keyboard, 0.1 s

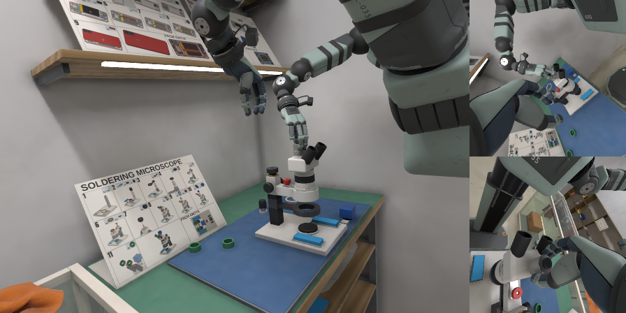R 177 124 770, -1 100 1, 5 1 -100, 39, tips 12 13 105, 20 65 105, 6 65 105, -8 34 55. L 41 5 594, 0 100 0, -59 1 -81, 30, tips 12 -18 105, 20 -60 105, 5 -61 105, -9 -34 55. Base. Camera 420, -2 18 98, 99 11 0

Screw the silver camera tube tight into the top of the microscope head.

R> x4 thumb 0 2 0 index 0 -3 0 middle 0 -2 0
